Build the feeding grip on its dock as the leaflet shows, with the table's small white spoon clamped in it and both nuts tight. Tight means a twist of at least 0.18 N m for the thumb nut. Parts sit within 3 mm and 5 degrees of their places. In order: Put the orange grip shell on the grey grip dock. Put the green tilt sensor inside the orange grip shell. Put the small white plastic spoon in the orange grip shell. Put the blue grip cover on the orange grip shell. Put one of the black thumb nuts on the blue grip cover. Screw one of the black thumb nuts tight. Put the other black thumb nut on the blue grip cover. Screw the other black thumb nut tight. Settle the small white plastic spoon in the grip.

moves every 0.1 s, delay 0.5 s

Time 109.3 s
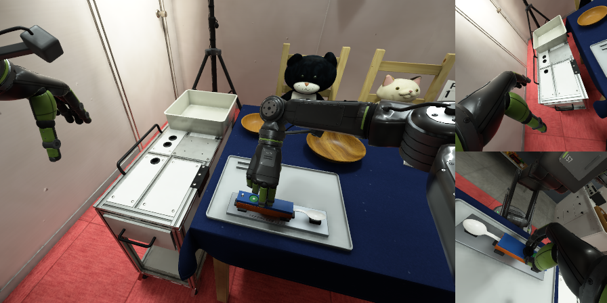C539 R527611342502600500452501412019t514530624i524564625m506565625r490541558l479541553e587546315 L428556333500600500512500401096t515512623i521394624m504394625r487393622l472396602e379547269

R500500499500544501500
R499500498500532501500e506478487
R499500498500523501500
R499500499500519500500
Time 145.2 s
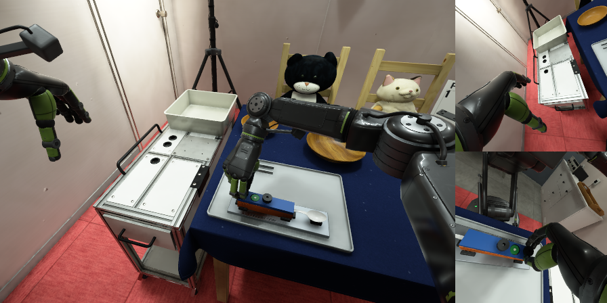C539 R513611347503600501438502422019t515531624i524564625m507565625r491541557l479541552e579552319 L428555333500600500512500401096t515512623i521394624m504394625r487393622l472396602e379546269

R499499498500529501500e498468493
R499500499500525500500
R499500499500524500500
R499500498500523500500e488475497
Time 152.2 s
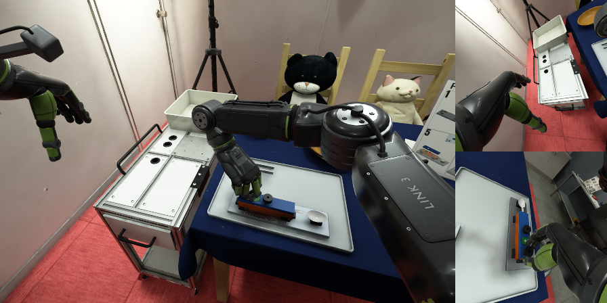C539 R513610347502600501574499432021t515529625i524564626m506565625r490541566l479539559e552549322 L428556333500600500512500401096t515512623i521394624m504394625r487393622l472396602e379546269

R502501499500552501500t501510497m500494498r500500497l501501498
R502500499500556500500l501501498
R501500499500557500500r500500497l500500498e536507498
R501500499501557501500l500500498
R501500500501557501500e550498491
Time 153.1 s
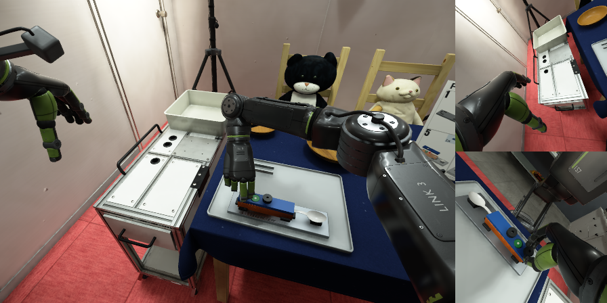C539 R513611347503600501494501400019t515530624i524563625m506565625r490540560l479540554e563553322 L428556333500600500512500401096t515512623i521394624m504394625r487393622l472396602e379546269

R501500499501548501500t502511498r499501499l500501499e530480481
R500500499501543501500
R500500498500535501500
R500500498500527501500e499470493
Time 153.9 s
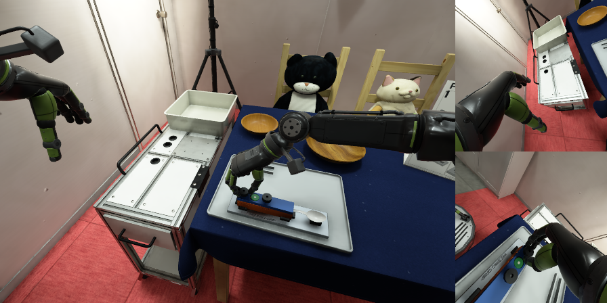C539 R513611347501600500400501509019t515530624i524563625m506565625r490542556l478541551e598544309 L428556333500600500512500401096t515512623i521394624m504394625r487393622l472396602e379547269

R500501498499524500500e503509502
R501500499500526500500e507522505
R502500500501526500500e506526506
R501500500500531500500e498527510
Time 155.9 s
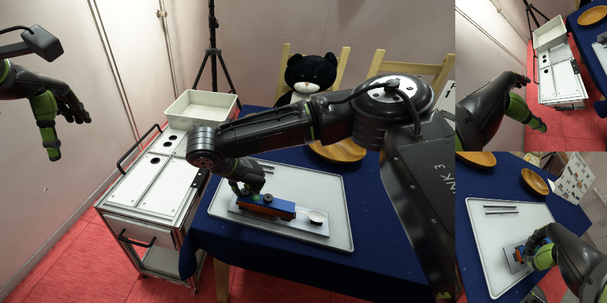C539 R513610347501600503592498540019t515530624i524563625m506565625r490542556l478542551e559538320 L429556333500600500512500401096t515512623i521394624m504394625r487393622l472396602e379546269

R502499500500462500500t499495500i500505500m500505500e523489495
R501499500500452500500
R501498499500447500500t500497500m500501500r500499502l500499501e541490489
R501499498500445500500r500498503
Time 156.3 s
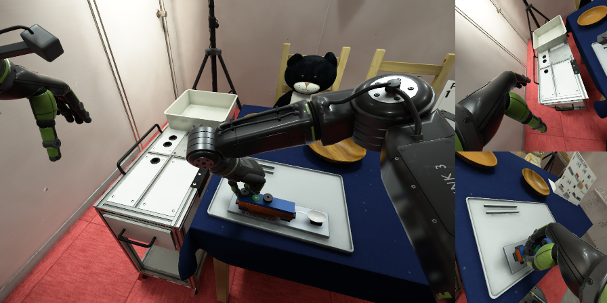C539 R513611347501600502590498543019t516530625i524564625m507565625r490543556l478542551e559538320 L428556333500600500512500401096t515512623i521394624m504394625r487393622l472396602e379546269

R501498499500445501500r500499505l500498505e550499483
R501499499500446501500
R501498499500450501500i500501500r500500503l501498504e540502481
R501499499500454501500r500500502l501500504e525496484
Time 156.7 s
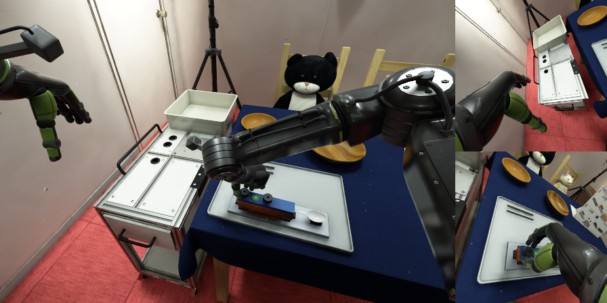C539 R513611347501600502549498587029t515525625i524569625m506570625r490541556l478542551e573533317 L428556333500600500512500401096t515512623i521394624m504394625r487393622l472396602e379546269

R501498500500460501500r500500502l501500504
R501498501500468501500r500500502e506492493
R501499501500473501500r500500502
R500498501500474500500r500500502e505506499
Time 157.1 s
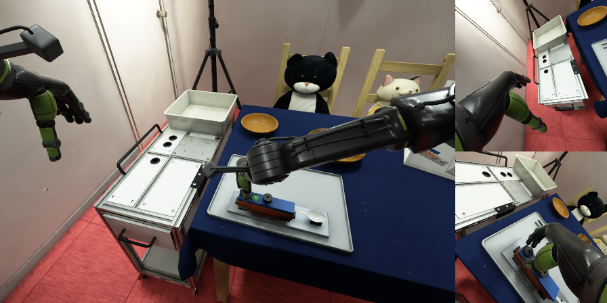C539 R513611347501600501480499598031t515524625i524569625m506569625r490540561l478539555e588533312 L428556333500600500512500401096t515512623i521394624m504394625r487393622l472396602e379546269

R501498501500474500500r500500502e512524501
R502499501500472500500e513537503
R502499500500470500500e510542504
R501499500500469500500e501541507
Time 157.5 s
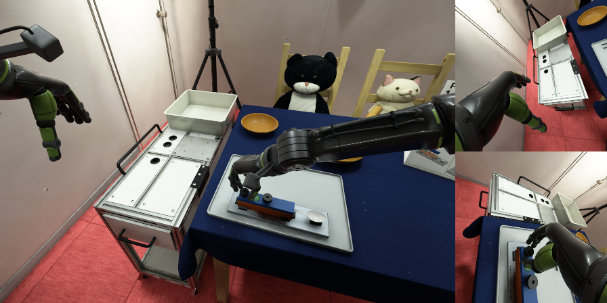C539 R513611347501600500428501569031t515524625i524570625m506569625r490540564l479539559e596531307 L428556333500600500512500401096t515512623i521394624m504394625r487393622l472396602e379546269

R501499500501464500500
R501499499500457500500
R500499499500452500500
R499499500500448500500
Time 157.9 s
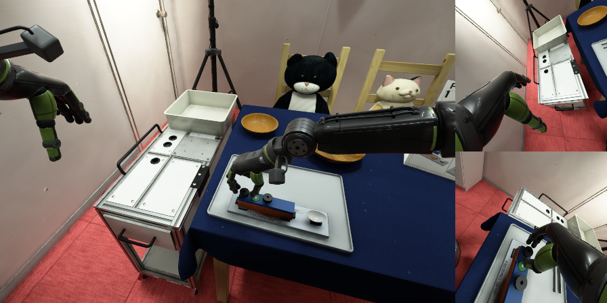C539 R513611347501600500407501536031t515524625i524570625m506569625r490540566l479539560e600539307 L428556333500600500512500401096t515512623i521394624m504394625r487393622l472396602e379546269

R500500500500446500500e453506521
R500500499500445500500
R500499499501445499500
R500499499501445499500e448496512
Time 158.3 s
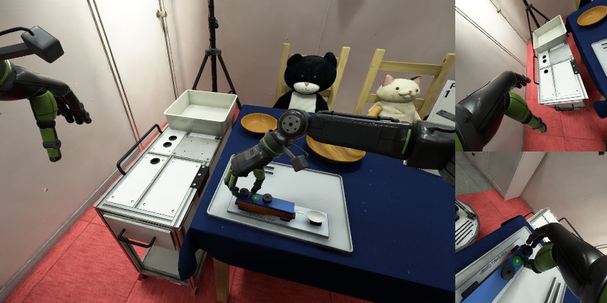C539 R513611347502600500403502474031t515524625i524570625m506569625r490540566l479539560e593555313 L428556333500600500512500401096t515512623i521394624m504394625r487393622l472396602e378546269

R500499500501445499500e450490508
R500499500501445498500e455486504
R500499500501445498500e465485500
R501499500501445499500e475484499
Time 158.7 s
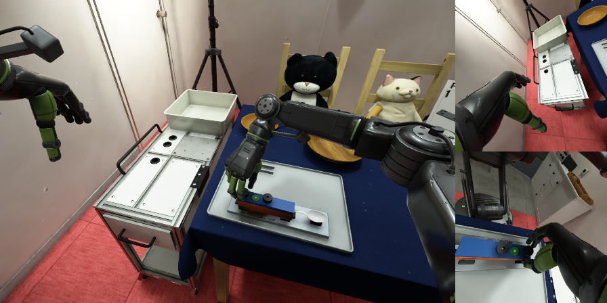C539 R513611347501600500443500418031t515524625i524570625m506569625r490540566l479539560e578557319 L428556333500600500512500401096t515512623i521394624m504394625r487393622l472396602e379546269

R502498500501455499500
R502499500501477499500
hold
hold
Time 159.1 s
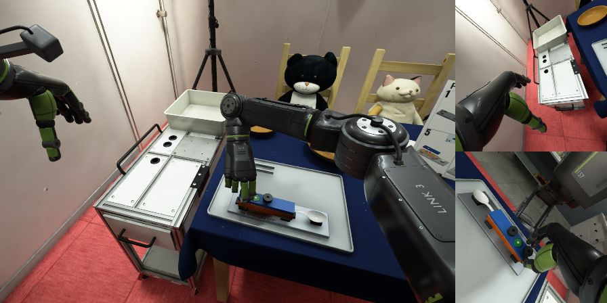C539 R513611347501600500521500402031t515524625i524570625m506569625r490540566l479539560e559554322 L428556333500600500512500401096t515512623i521394624m504394625r487393622l472396602e379546269

hold
Rt500506500i500495500m500496501
hold
Ri500495500m500495500
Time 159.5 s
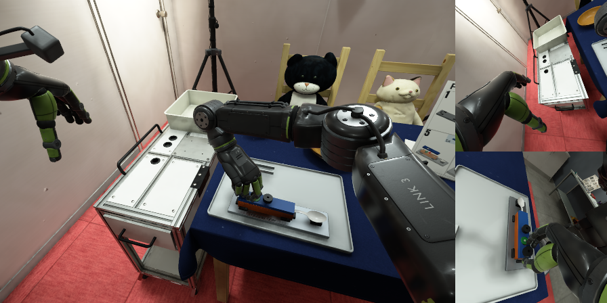C539 R513611347501600501573500432031t515524625i524570625m506569625r490540566l479539560e552550322 L429556333500600500512500401096t515512623i521394624m504394625r487393622l472396602e379546269

R501499499t499505500i500495500m500494500
Rt500503499i499499500m500498499
Rt500508497i499498499m500497498r500501498l500500498
Rt501512496i499496498m499495497r500500497
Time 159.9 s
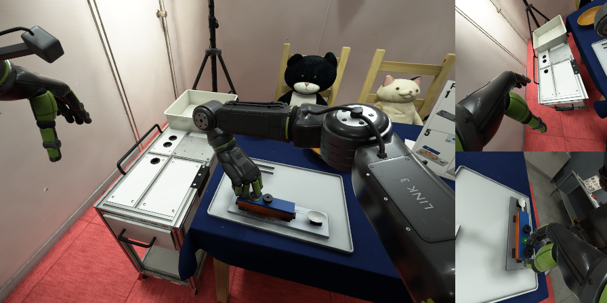C539 R513611347502600501573500432027t516526625i524568625m506568625r490540566l479539560e552550322 L428556333500600500512500401096t515512623i521394624m504394625r487393622l472396602e379546269

Rl501500497
R501499499500510500500m500494498r500500497
R501500499500531500500t500506499i500497500m500495499r500500497l501501497e505505500
R501500499500548500500
R501499500500554500500r500500497l500500498
R501500499500556501500t501509498i499497499m500495498l500500498e532506500
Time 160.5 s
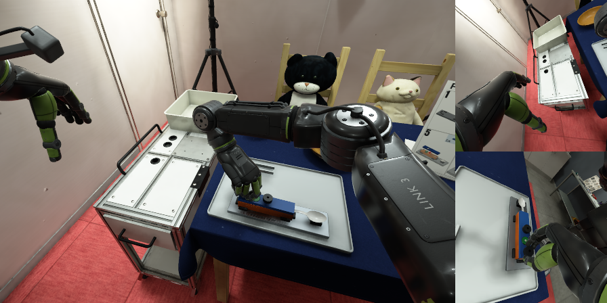C539 R513611347502600501573500432019t515530624i524564625m506565625r490540564l479539558e552550322 L428556333500600500512500401096t515512623i521394624m504394625r487393622l472396602e379546269

R502500499501556501500t501510498r500501497l500500498
R502499499501556500500t501511497i499496499m500494498l500501498e549499492
R501499499500556500500l500501498
R501499500500556501500r499501498e552496484
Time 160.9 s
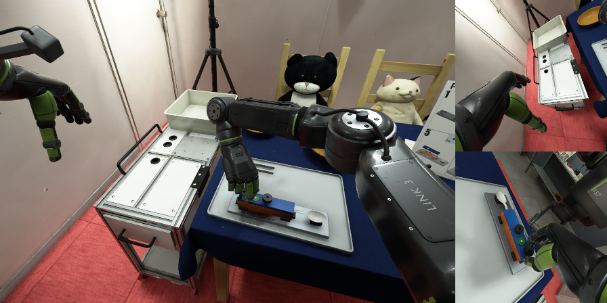C539 R513611347502600501531500405020t515530624i524564625m506565626r490540561l479540555e555552322 L428556333500600500512500401096t515512623i521394624m504394625r487393622l472396602e379546269

R501500499501556501500l500501499
R501499499501554501500e545487478
R501499499501549501500t501510497r500502499l500501499
R500500499500545501500
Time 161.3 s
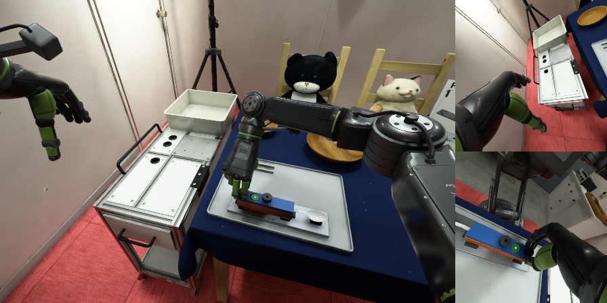C539 R513611347503600501450502414019t515530624i524564625m506565625r490541558l479540553e572552321 L428555333500600500512500401096t515512623i521394624m504394625r487393622l472396602e379546269

R500500498500538500500e511473488
R500499499500530500500e501467492
R499500499500526500500
R499500499500526500500t501507498i499498499m500495498e487464496
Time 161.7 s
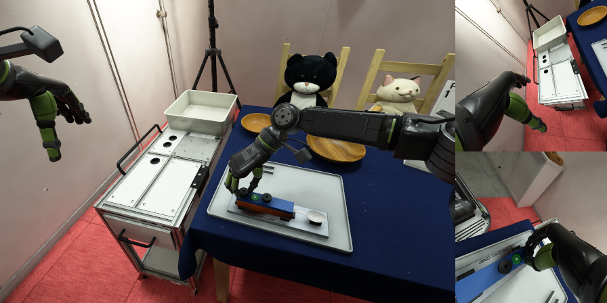C539 R513611347502600500403502477019t515531624i524564625m507565626r490542556l478541551e593549313 L428556333500600500512500401096t515512623i521394624m504394625r487393622l472396602e378546269

R500500498500525500500e484466497
R500500498500524500500t502509498e491481498
R500500498500523500500t502508498e500501501
R501499499500523500500t502509498i500497499m499495498e505514503
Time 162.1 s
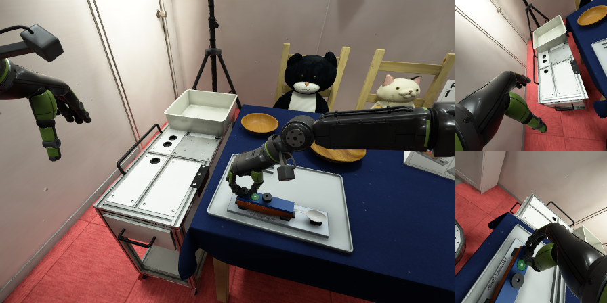C539 R513611347501600500404501529019t515530624i524563625m507565626r490543556l478542551e598538308 L428555333500600500512500401096t515512623i521394624m504394625r487393622l472396602e379546269

R501499500500524500500t502510497i500496499m499494498e506520505
R501500500500530500500
R501499500500540500500t501509498
R500499499500548500500t501508498i499497499m500495498
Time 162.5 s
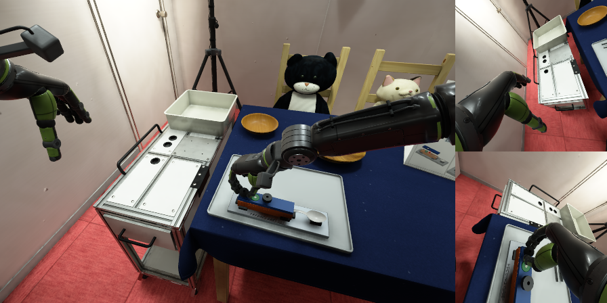C539 R513611347501600501421500561019t515530624i523564625m507565625r490543556l478542551e594526306 L428556333500600500512500401096t515512623i521394624m504394625r487393622l472396602e379546269

R500499499500553500500t501509498i499496499m500494498e458499519
R500500499500556500500
R501500499500557499500t501510497e448502517
R501499499500557499500
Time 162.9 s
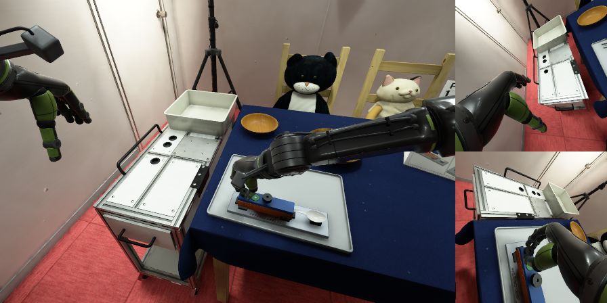C539 R513612347501600500452500588019t516531624i524564625m506565625r490543556l478542551e595533308 L428556333500600500512500401096t515512623i521394624m504394625r487393622l472396602e378546269

R501499499500556499500
R501500499500547499500e465511507
R501499499500526500500
R501499498500508500500t500508498m500495498
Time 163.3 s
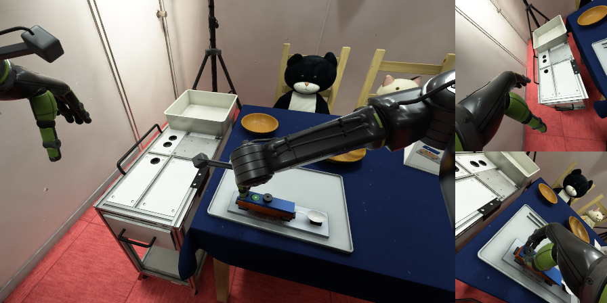C539 R513611347500600501529499596019t516530624i524564625m506565625r490543556l478542551e580534316 L428556333500600500512500401096t515512623i521394624m504394625r487393622l472396602e379546269

Rt500506499i499497500m500496499
Ri499497499
Rt500509498m500495499
Rt500505499i500498499m500497499
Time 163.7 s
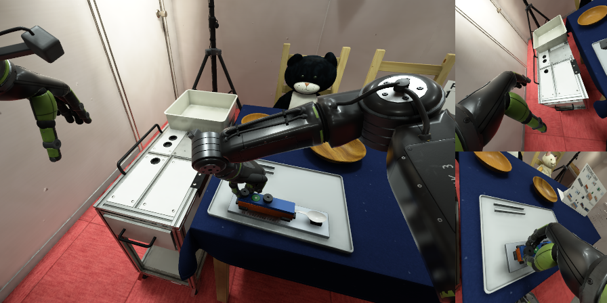C539 R513611347502600502586498552019t516531624i524564625m506565625r490543556l478542551e562538320 L428556333500600500512500401096t515512623i521394624m504394625r487393622l472396602e379546269

R501499499500498500500t500501500i500499500m500499500
R502499499500493500500t500498500i500502501m500502500
R502499500500484500500t500496500i500504501m500504500
R502498500500473501500t500496500i500505500m500505500
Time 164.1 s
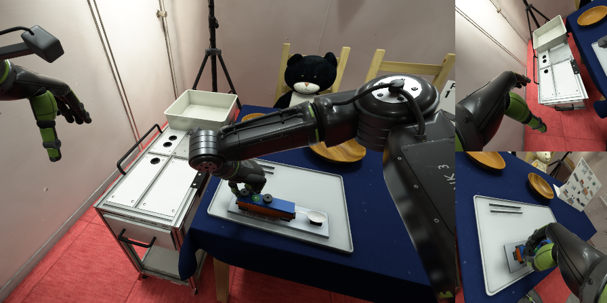C539 R513611347502600502587498549020t516530624i524564625m506565625r490543556l478542551e560538320 L429556333500600500512500401096t515512623i521394624m504394625r487393622l472396602e379546269

R501498500500462501500m500503500e527491494
R501499499500454500500t500498500r500499502l500499501
R501499499500451500500t499499500r500498506l501498505e540492488
R501499499500450501500t499499500r500498504l500498504
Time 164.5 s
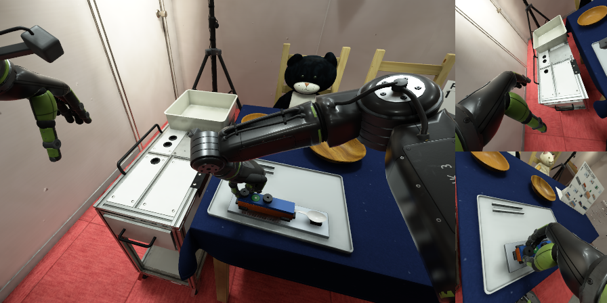C539 R513611347502600502583498556023t516528625i524565626m506566626r490543556l478542551e561537320 L428556333500600500512500401096t515512623i521394624m504394625r487393622l472396602e379546269

R501498499500450501500r500499507l501498506e546500483
R502498499500451500500r500499505
R501499500500452501500r500499505l501499504e534502483
R500499500500456501500r500500502e524496485
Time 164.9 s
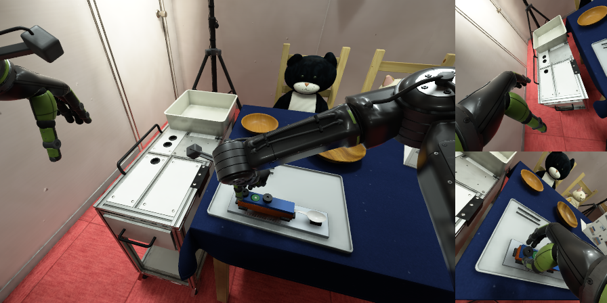C539 R513611347501600501537498593030t516525625i524569625m506570626r490543557l478541551e572535318 L428556333500600500512500401096t515512623i521394624m504394625r487393622l472396602e379546269

R501499500500464501500r500500501e512489489
R501498500500470501500
R500498501500473501500
R501498501500478501500e505507499
